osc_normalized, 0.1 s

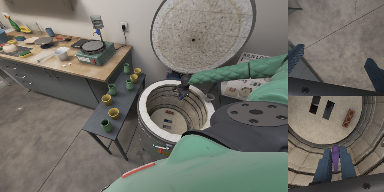R 498 -622 500, 0 0 -100, 98 -19 0, 15. L 592 692 1053, 0 0 -100, 0 100 0, 110. Base. Head -30 50. Camera 125 -38 1267, 55 -32 -77, -50 -87 0

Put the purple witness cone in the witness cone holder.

[0.043, -0.036, -0.140, -0.002, -0.002, -0.022, 0.79, -0.003, 0.000, 0.001, 0.000, 0.000, 0.000, -1.00, 0.000, 0.000, 0.000, 0.000, 0.000]
